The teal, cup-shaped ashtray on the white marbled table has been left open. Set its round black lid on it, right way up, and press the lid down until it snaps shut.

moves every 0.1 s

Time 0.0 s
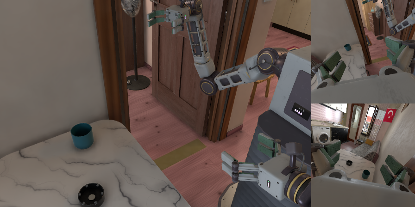C537 R501591500440507420420500560112e572680536 L555625366451523584586497551112e654683318

R502498499 L502499500
R500500497
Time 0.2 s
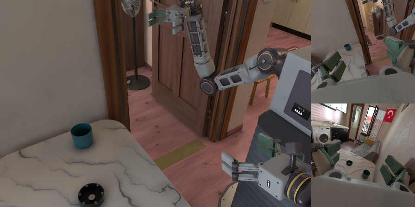C537 R501591500440507420420500560112e572680536 L555625366452523584586497550112e654683318

R498503493
R495510485501500499500 L501498499
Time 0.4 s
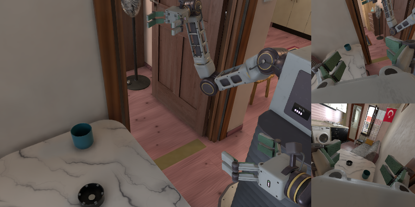C537 R500593498440507420420500560112e572680535 L555625366452523584586497551112e654683318

R490516476502501498500
R486522468503501497500
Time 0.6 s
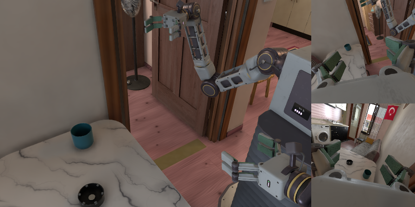C537 R498597493440510421421500561112e573682535 L555624366452523584586497551112e653683318

R483526462504501497500
R482529460505502496500
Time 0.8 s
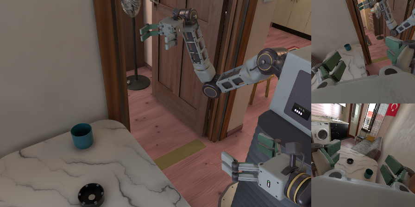C537 R493603484439514422421500561112e574683534 L555625366452523584586497551112e653683318

R482530459505502495500
R482530459506502495500
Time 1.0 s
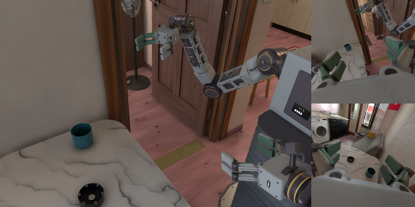C537 R489610476439519423422501563112e575684534 L555625366452523584586497551112e653683318

R482530460506502495500e496496501
R481530460506503494500e491493500
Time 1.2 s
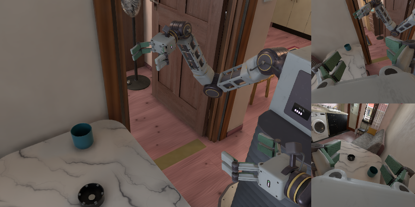C537 R485617467439525425423501564112e575683535 L555625366452523584586497551112e653683318

R481530460507503494500e488490501
R481530460507503494500e485487501
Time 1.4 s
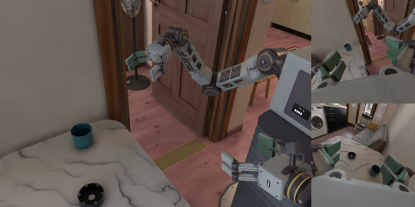C537 R481624458438532428424501565112e572681535 L555625366451523584586497551112e653683318

R481530460507502493500e482487498
R481531461507502493500e479487493
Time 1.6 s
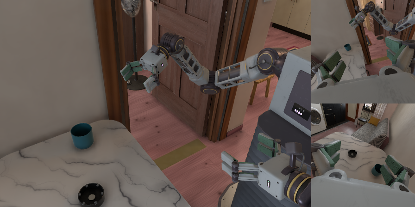C537 R477630450439539431425502567112e569679535 L555624366451523584586497551112e653683318

R480530461507503494500e477488488
R480531461507503494500e477491483
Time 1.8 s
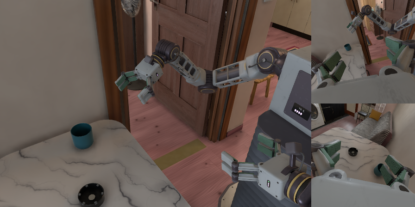C537 R472637441440546435427501568112e565676532 L555625366451524584586497551112e653683318

R481531462507503493500e476493477
R481531462507503493500
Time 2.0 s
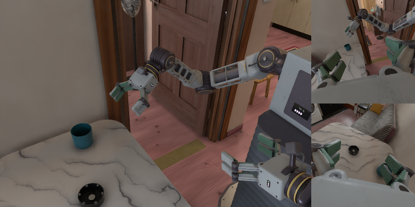C537 R468644433441552438428502570112e560675528 L555625366451523584586497551112e653682318

R480531462506503494500
R480532462506503494500
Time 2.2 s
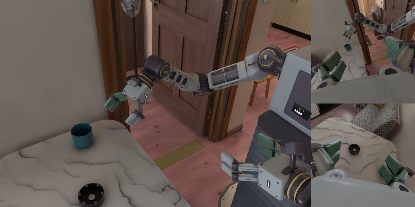C537 R464652425443558442430501571112e555674522 L555625366452523584586497551112e653683318

R480532463506503494500
R480532463506502495500
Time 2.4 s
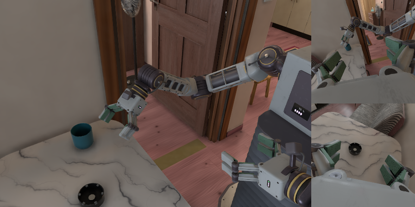C537 R460659416444563446431501572112e552674514 L555625366451523584586497551112e653683318

R480532464505502495500
R480534464505502496500e489500457
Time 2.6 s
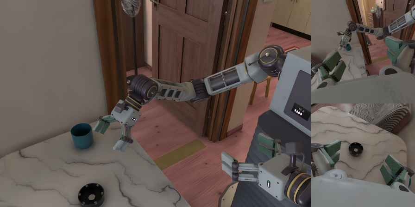C537 R456666409446567449432501573112e549673507 L555625366451523584586497551112e653683318

R479534464504502496500
R480535465503502497500
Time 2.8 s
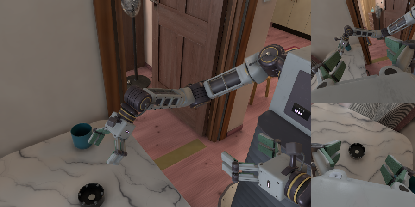C537 R451674401448570452432501574112e547673498 L555625366451523584586497551112e654682318

R480536467502502498500
R482534472
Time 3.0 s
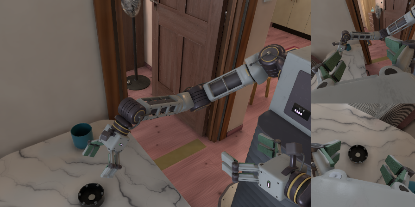C537 R448682394448572453433500574112e546673490 L555625366451523584586497551112e654682318

R484530478
R488522486500500501500
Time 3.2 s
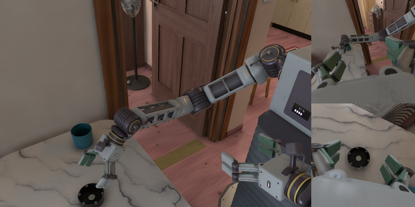C537 R444689389448572453433500574112e546672485 L555625366451523584586497551112e654682318

R493514492
R497506497
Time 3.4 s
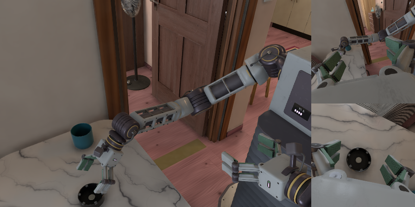C537 R443691388448572453433500574112e546672483 L555625366452523584586497551112e654682318

hold
R500499501
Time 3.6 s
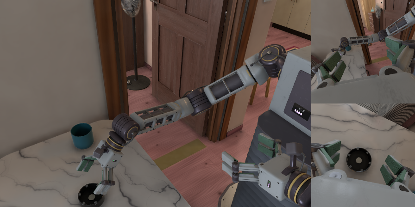C537 R443692388448571453433500574112e546672483 L555624366452523584586497551112e654682318

R500498501
hold
hold
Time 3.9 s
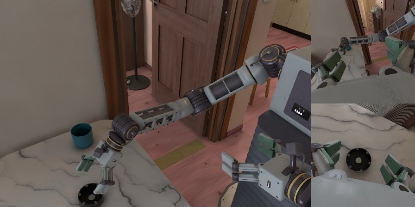C537 R443692388448571453433500574112e546672483 L555625366452523584586497551112e654682318

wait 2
R502497501
hold
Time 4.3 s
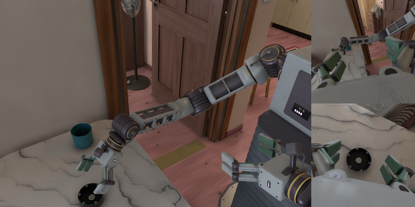C537 R443692388448571453433500574112e546672483 L555625366452523584586497550112e654682318

hold
hold
R501502500
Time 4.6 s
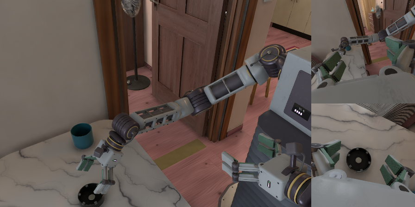C537 R443692388448571453433500574112e546672483 L555625366452523584586497550112e654682318

R501507499
R501515497
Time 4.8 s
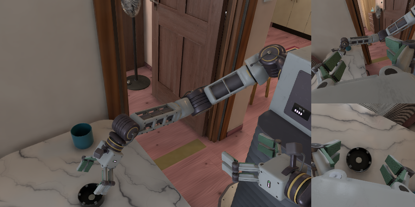C537 R443693388448571453433500574112e546672483 L555625366452523584586497550112e654682318

R499520496
R497521495
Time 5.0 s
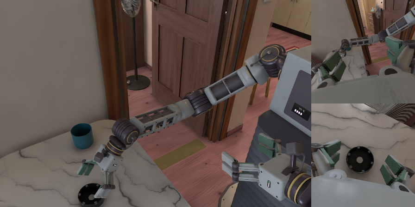C537 R443698387448571453433500574112e547673482 L555625366452523584586497551112e654682318

R496519496
R497515496
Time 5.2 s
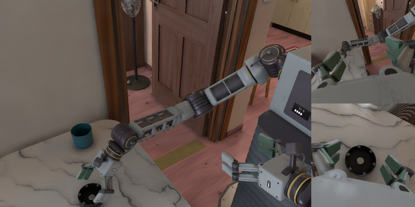C537 R442702386448572453433500574112e547673480 L555625366451523584586497551112e654682318

R497512497
R498507498
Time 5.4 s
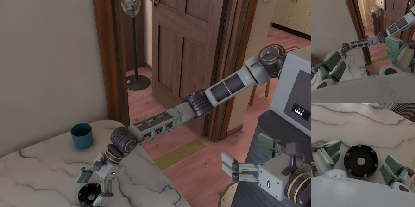C537 R441705385448571453433500574112e547673479 L555625366452523584586497551112e654682318

R499503499
hold
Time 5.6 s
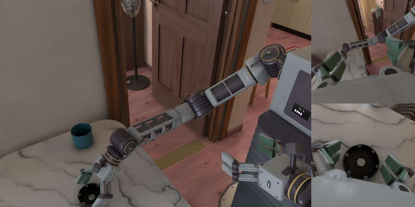C537 R440707384448571453433500574112e547673478 L555625366452523584586497551112e654682318

hold
R501498501500500500460
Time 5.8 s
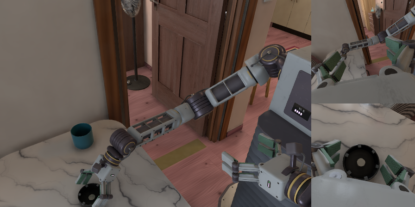C537 R440707384448571453433500574112e547673478 L555625366452523584586497551112e654682318

R501499501500500500460
R501499501500500500460
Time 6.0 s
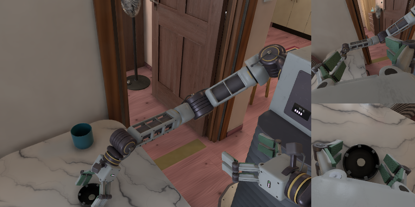C537 R440707384448571453433500574098e547673478 L555625366452523584586497551112e654682318

R501498500500500500460
R501498500500500500490
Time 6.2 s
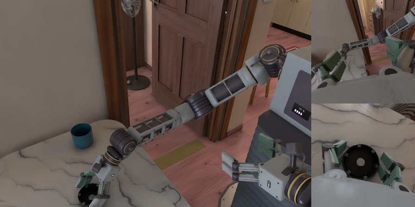C537 R440707384448571453433500574092e547673478 L555625366452523584586497551112e654682318

R501498500500500500490
R501498501500500500490
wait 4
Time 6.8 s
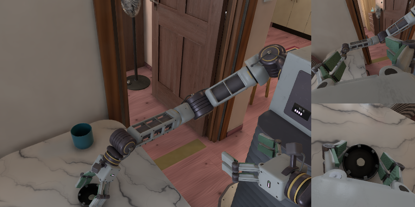C537 R440707384448571453433500574091e547673478 L555625366452523584586497550112e654682318

R501493501
R500487503e499498496
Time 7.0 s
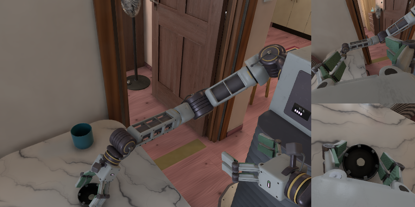C537 R440705384448571453433500574091e547673478 L555625366452523584586497550112e654682318

R498477509
R496471517500501500500
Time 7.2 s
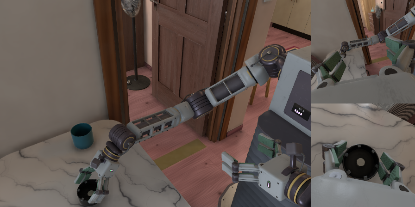C537 R440701386448571453433500574091e547673478 L555625366452523584586497550112e654683318

R492466529500503500500
R489467538500505500500
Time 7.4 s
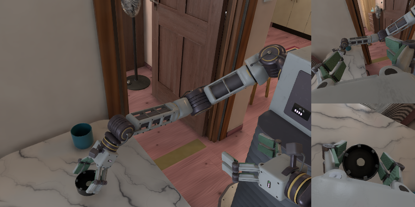C537 R437694393446571455435500576091e545671482 L555625366452523584586497550112e654683318

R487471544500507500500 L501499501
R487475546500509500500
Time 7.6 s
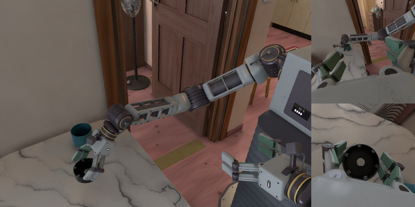C537 R434688403444572458440500580091e544670487 L555625366452523584586497550112e654683318

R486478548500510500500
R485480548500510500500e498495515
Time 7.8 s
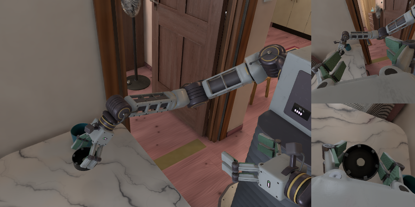C537 R431684413441571462446500584091e544669492 L555625366452523584586497550112e654683318

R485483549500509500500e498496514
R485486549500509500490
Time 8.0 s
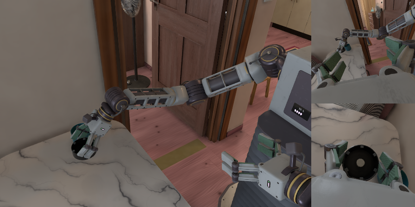C537 R427681423439572466451500587088e544668496 L555625366452523584586497551112e654683318

R485488551500510500490
R485490550500509500490
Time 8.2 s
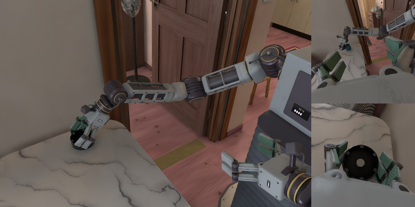C537 R423679434437572470458500591087e543667500 L555625366452523584586497550112e653683318

R485494550501507500500
R486498547501506500500
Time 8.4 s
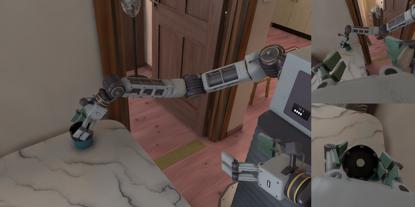C537 R420679444436572474462500592087e543666504 L555625366452523584586497550112e653683318

R488501540
R491504531
